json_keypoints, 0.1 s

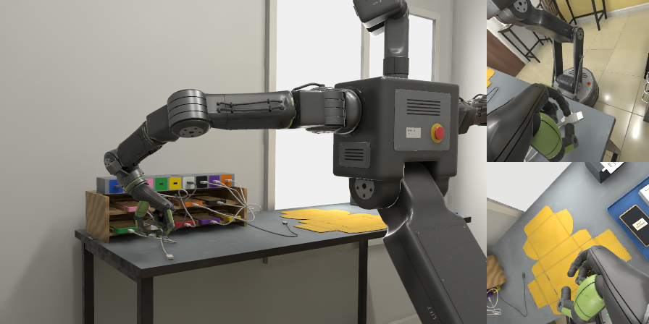R 471 -419 265, -3 91 -42, 55 -33 -77, 8, tips 17 30 107, 18 64 108, 6 44 74, -10 40 66, -21 39 59. L 289 548 56, -11 9 -99, 55 83 2, 4, tips 18 -32 107, 21 -58 109, 6 -45 63, -10 -43 57, -22 -41 51. Base. Camera -830 940 303, 86 -50 -5, -50 -87 1
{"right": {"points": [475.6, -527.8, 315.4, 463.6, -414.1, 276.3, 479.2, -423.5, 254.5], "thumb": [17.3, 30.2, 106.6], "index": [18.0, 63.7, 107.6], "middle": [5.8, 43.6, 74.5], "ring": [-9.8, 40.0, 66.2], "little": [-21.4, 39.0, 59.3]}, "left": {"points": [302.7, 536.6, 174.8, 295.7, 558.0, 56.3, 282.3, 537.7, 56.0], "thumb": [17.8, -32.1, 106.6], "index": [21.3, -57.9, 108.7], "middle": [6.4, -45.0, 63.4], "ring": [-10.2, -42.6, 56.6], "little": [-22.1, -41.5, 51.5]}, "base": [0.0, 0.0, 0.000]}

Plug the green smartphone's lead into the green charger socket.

{"right": {"points": [475.4, -527.8, 315.4, 463.5, -414.1, 276.4, 479.2, -423.5, 254.5], "thumb": [17.3, 30.1, 106.6], "index": [17.5, 63.2, 107.7], "middle": [5.7, 43.8, 74.8], "ring": [-9.9, 40.0, 66.3], "little": [-20.9, 39.2, 59.1]}, "left": {"points": [312.0, 528.1, 212.3, 313.3, 547.6, 93.5, 299.2, 533.4, 92.7], "thumb": [17.8, -44.1, 100.6], "index": [21.3, -42.1, 99.7], "middle": [6.4, -45.0, 63.5], "ring": [-10.3, -43.0, 56.0], "little": [-21.3, -41.0, 51.0]}, "base": [0.0, 0.1, 0.000]}
